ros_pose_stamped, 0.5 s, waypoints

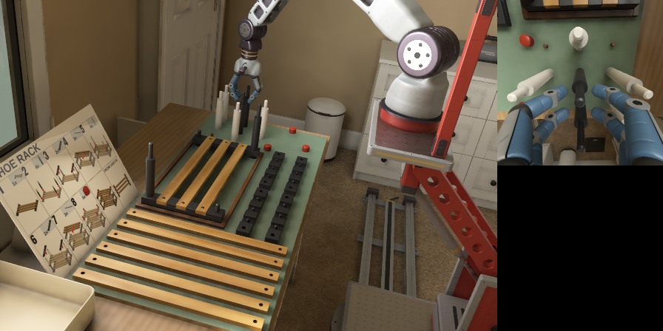R 720 -300 152, 0 0 -100, 100 0 0, 33, tips 18 -25 147, 18 24 147, -18 24 146, -18 -24 146. Base. Camera 327 1425 855, 17 -86 -49, -96 -25 11
pose: {position: {x: 0.7198, y: -0.3003, z: 0.1521}, orientation: {x: 0.707, y: 0.708, z: 0.000, w: 0.002}}
gripper: {position: 0.0332}
thumb: {thumb_x: 0.0184, thumb_y: -0.0248, thumb_z: 0.1466}
index: {index_x: 0.0184, index_y: 0.0244, index_z: 0.1467}
middle: {middle_x: -0.0184, middle_y: 0.0237, middle_z: 0.1461}
ring: {ring_x: -0.0184, ring_y: -0.0241, ring_z: 0.1463}
base: {forward: 0.0000, left: 0.0000, turn_left: 0.000}

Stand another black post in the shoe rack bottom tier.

pose: {position: {x: 0.7195, y: -0.3003, z: 0.1225}, orientation: {x: 0.707, y: 0.708, z: 0.000, w: 0.003}}
gripper: {position: 0.0158}
thumb: {thumb_x: 0.0184, thumb_y: -0.0148, thumb_z: 0.1466}
index: {index_x: 0.0184, index_y: 0.0156, index_z: 0.1467}
middle: {middle_x: -0.0184, middle_y: 0.0161, middle_z: 0.1462}
ring: {ring_x: -0.0184, ring_y: -0.0150, ring_z: 0.1464}
